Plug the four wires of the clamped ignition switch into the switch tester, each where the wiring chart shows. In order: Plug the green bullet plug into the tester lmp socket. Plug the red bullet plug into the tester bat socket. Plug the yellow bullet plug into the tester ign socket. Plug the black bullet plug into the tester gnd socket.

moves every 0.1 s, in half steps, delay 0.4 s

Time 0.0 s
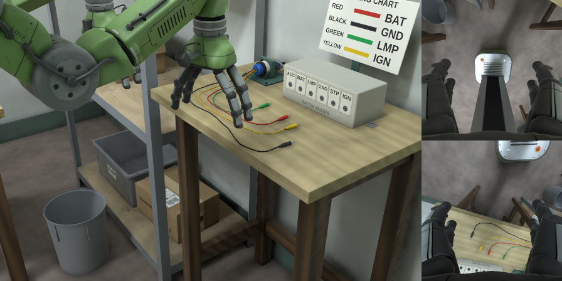C528 R500592462500600500418500557126t518426647i518574647m482574647r482426647e444555417 L441592511500600500582500443126t518574647i518426647m482426647r482574647e373546478

R498498499 L498498499
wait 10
Re502510501 Le500498500
hold
hold
hold
hold
B502498502
B509490510
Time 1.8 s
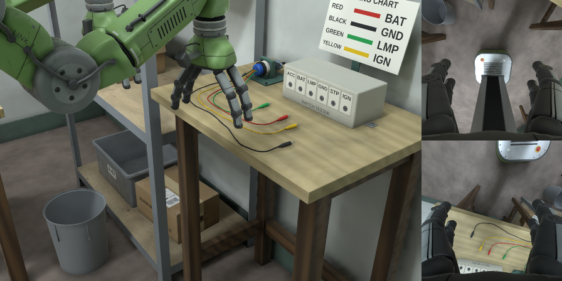C528 R500592462500600500418500557126t518426647i518574647m482574647r482426647e444557417 L441592511500600500582500443126t518574647i518426647m482426647r482574647e373546477

B520480521
B530470531
B537463537
B540459541
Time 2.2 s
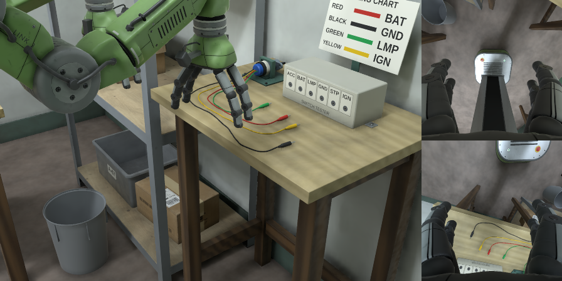C528 R500592463500600500417500556126t518426647i518574647m482574647r482426647e445557417 L441592511500600500583500444126t518574647i518426647m482426647r482574647e373546478

B540460540
B535466536
B526474528
B516484517
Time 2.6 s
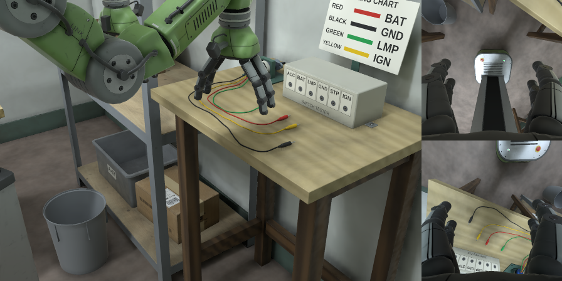C528 R515592477500600500412500548126t518426647i518574647m482574647r482426647e461557425 L451592519500600500588500452126t518574647i518426647m482426647r482574647e385546479

hold
hold
L494498495
hold
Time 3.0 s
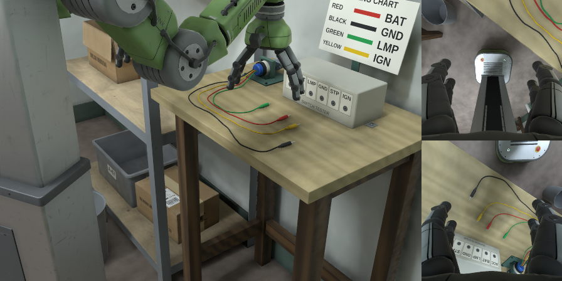C528 R530593493499600500408500539126t518426647i518574647m482574647r482426647e482557436 L463593529499600500592501461126t518574647i518426647m482426647r482574647e400546482

hold
hold
hold
hold
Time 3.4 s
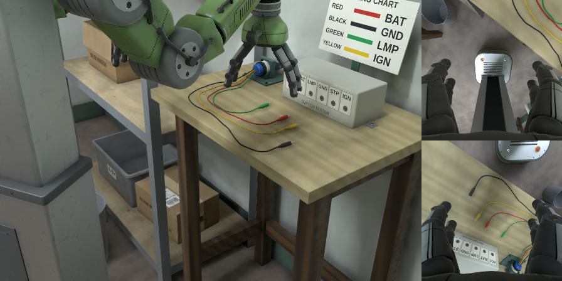C528 R528592493500600500408500539126t518426647i518574647m482574647r482426647e483557437 L460592528500600500592500461126t518574647i518426647m482426647r482574647e401546482

hold
R495498514t500501500i500499500m500499500r500501500
R498500538500502500500t500507500i500494500m500494500r500506500e520498526
R501506555500510500500t500512500i500488500m500488500r500512500e525494536
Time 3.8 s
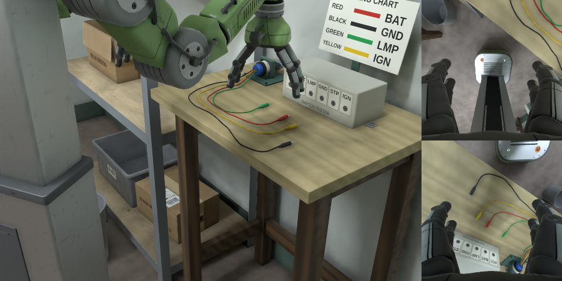C528 R530592494500600500408500539126t518426647i518574647m482574647r482426647e484557438 L462592529500600500592500461126t518574647i518426647m482426647r482574647e402546483

R502510564500516500500t500511500i500489500m500489500r500511500e525496538
R501514565500518500500t500508499i500490499m500490499r500510499e523498543
R499516564501518499500t500506500i500489500m500489500r500511500e522500541
R499520561503518500500t500505500i500489500m500489500r500511500e516502539
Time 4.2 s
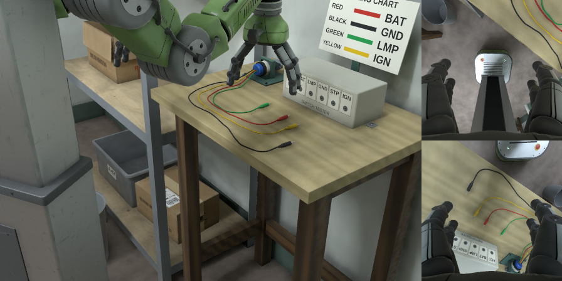C528 R529592499500600499409500540122t518431647i518569647m482569647r482431647e486557440 L461592529500600500592500461126t518574647i518426647m482426647r482574647e402546483

R499526558503518500500t500506500i500488500m500488500r500512500 L497498497
R500530557503520500500t500507500i500489496m500489496r500511496
R500534557501520499500t500508500i500488491m500488491r500512491
R500540551501518499500t500508500i500487485m500487485r500513485
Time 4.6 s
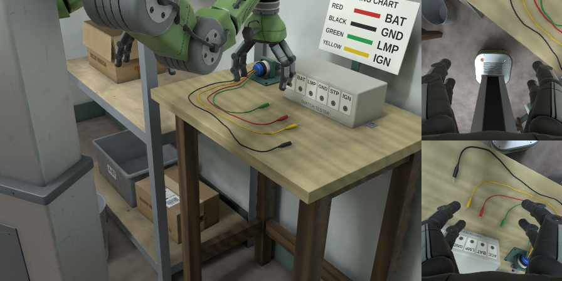C528 R530596513500600499415501552096t518443647i518554647m482554647r482446647e491556450 L462592529500600500592500461126t518574647i518426647m482426647r482574647e402546483

R500546545503518500500t500509496i500489488m500489488r500511488
R501550538503520500500t500509492i500490493m500490493r500510493
R499550531503520500500t500509489i500490498m500490498r500510498
R498546520501518499500t500511488i500489499m500489499r500511499
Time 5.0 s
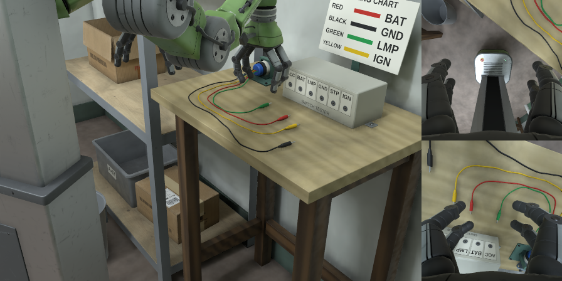C528 R530603525500600499423501564071t518452647i518538640m482538640r482462640e495558459 L462592529500600500592500461126t518574647i518426647m482426647r482574647e402546483

R499540510501516499500t500510492i500489500m500489500r500511500
R499530504503512500500t500508496i500495500m500495500r500505500
R497520500503506500500t500508499i500496500m500496500r500504500
R500508497t500509500
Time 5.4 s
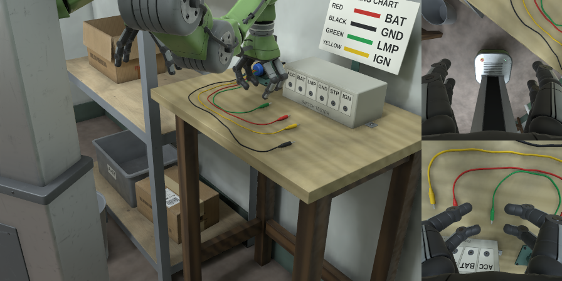C528 R530614534500600499433500574044t518465637i518525631m482525631r482475631e497561465 L462592529500600500592500461126t518574647i518426647m482426647r482574647e402546483

Rt500502499i500497499m500497499r500503499
Rt500507496i500487494m500487494r500513494
Rt500504500i500500501m500500501r500500501
Rt500505499i500496498m500496498r500504498
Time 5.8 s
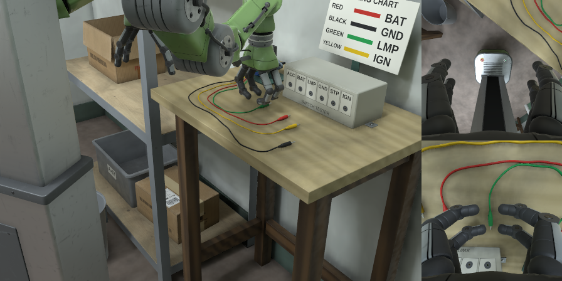C528 R530620535500600500438500579024t518477631i518517631m482517631r482483631e497563466 L462592529500600500592500461126t518574647i518426647m482426647r482574647e402546483

Rt500501502i500506503m500506503r500494503
hold
R497498497t500500501
hold
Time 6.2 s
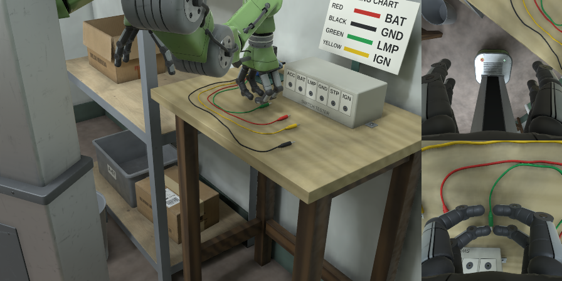C528 R531620535500600500438500578012t518483629i518511629m482511629r482489629e497563466 L462592529500600500592500461126t518574647i518426647m482426647r482574647e402546483

Ri500501500m500501500r500499500
hold
hold
R501510499
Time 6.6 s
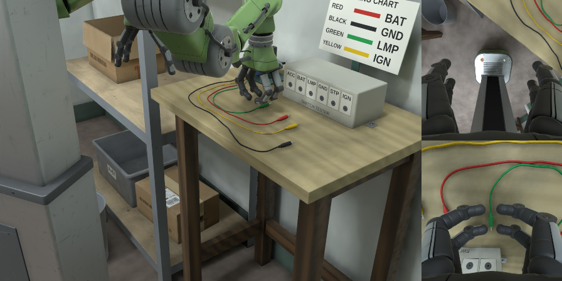C528 R530620535500600500438500578015t518484631i518515631m482515631r482485631e497563465 L462592529500600500592500461126t518574647i518426647m482426647r482574647e402546483

R501522499
R501526499
R500526497
R501520499
R499514499
R499506499
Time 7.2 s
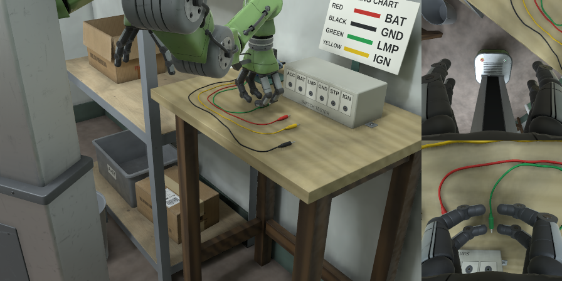C528 R531623535500600500438500579016t518484631i518516631m482516631r482485631e497564465 L462592529500600500592500461126t518574647i518426647m482426647r482574647e402546483

hold
hold
hold
Rt500505500i500495500m500495500r500505500
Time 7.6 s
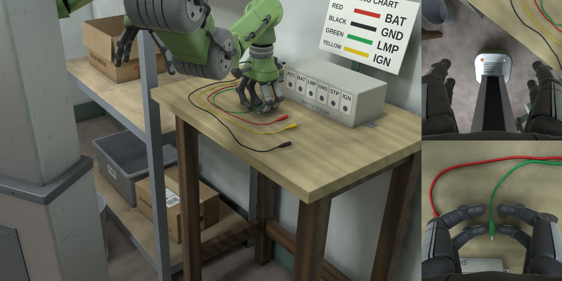C528 R531627535500600500438500579015t518484631i518515631m482515631r482485631e497565465 L462592529500600500592500461126t518574647i518426647m482426647r482574647e402546483

hold
Rt500504500i500495500m500495500r500505500
Rt500503500i500495500m500495500r500505500
Rt500503500i500495500m500501500r500499500
Rt500503500i500495500m500501500r500499500
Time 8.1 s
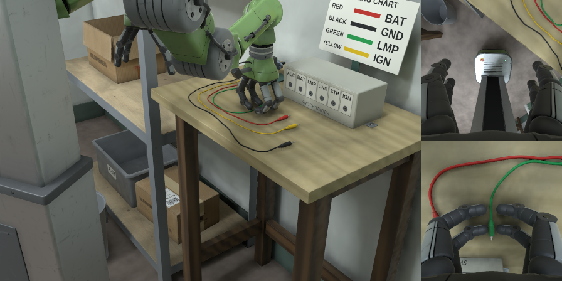C528 R531627535500600500438500578010t518487630i518513630m482513630r482487630e497565465 L462592529500600500592500461126t518574647i518426647m482426647r482574647e402546483

Rt500504500i500495500
Ri500495500
Rt500504500i500495500
Rt500506495i500489493m500489494r500511494
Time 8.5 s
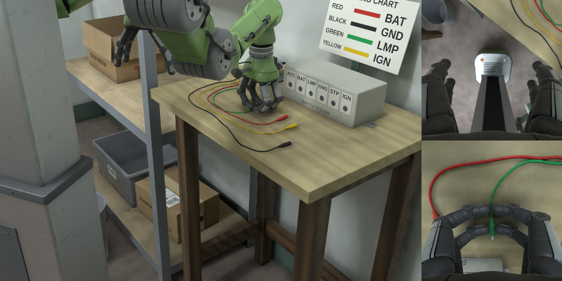C528 R531627535500600500438500578000t518491630i518507630m482511630r482489630e497565465 L462592529500600500592500461126t518574647i518426647m482426647r482574647e402546483

Rt500513489i500479484m500479486r500521486
Rt500519484i500472475m500473479r500527479
Ri500473477m500474480r500526480
Rt500518486
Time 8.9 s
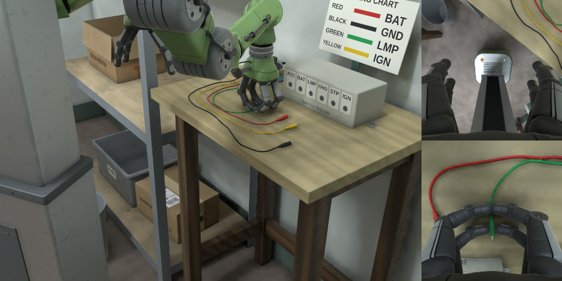C528 R531627535500600500438500578000t518492631i518506631m482511630r482488630e497565465 L462592529500600500592500461126t518574647i518426647m482426647r482574647e402546483

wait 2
R498500496
R498492496
R503480494
R516464488
R531454477500504500500
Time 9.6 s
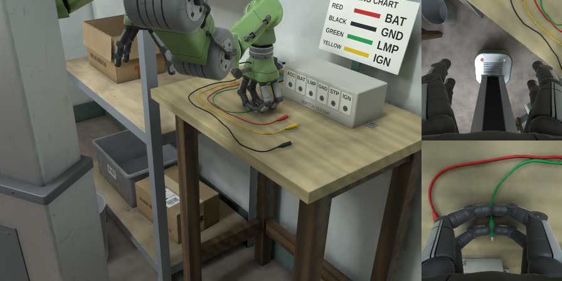C528 R531627535500600500438500579000t518493630i518505630m482509629r482491629e497565465 L462592529500600500592500461126t518574647i518426647m482426647r482574647e402546483

R553456465500506500500
R570466458499506499500
R569482465499504499500
R560496478500504500500
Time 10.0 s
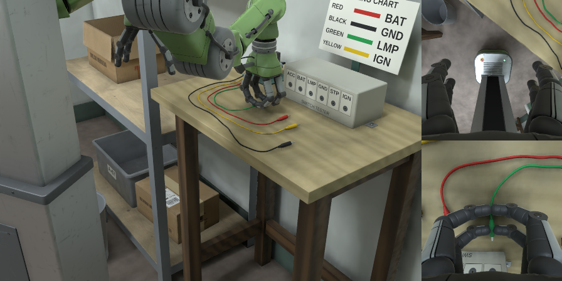C528 R534622533500600500438500579000t518493630i518505630m482509629r482491629e497564465 L462592529500600500592500461126t518574647i518426647m482426647r482574647e402546483

R541502494500504500500
R521502500
R509500502
hold
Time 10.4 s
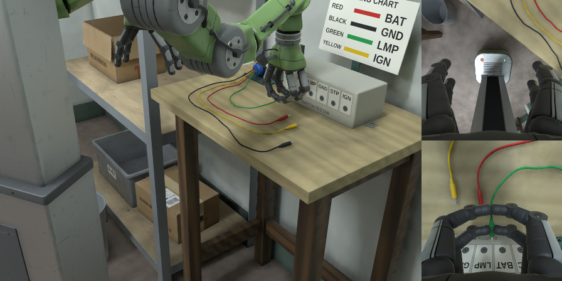C528 R547617525500600500441500581000t518493630i518505630m482509629r482491629e502562463 L462592529500600500592500461126t518574647i518426647m482426647r482574647e402546483

hold
hold
hold
R497498500
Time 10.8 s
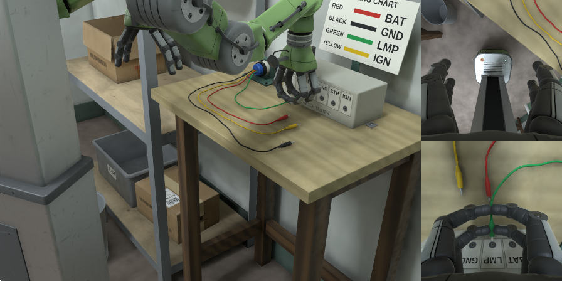C528 R552618525500600500443500582000t518493630i518505630m482509629r482491629e505561465 L462592529500600500592500461126t518574647i518426647m482426647r482574647e402546483

hold
hold
hold
hold
hold
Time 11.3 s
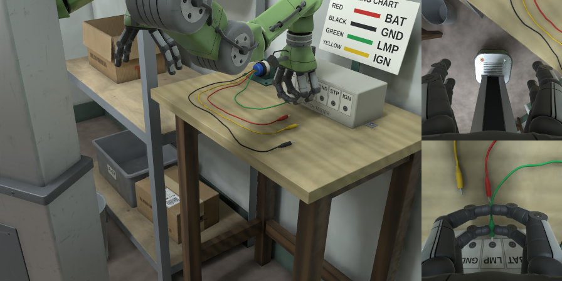C528 R552617525500600500443500582000t518493630i518505630m482509629r482491629e505561465 L462592529500600500592500461126t518574647i518426647m482426647r482574647e402546483

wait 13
R504498501500502500500
R510498507
R512498508
R510500507
R512498508
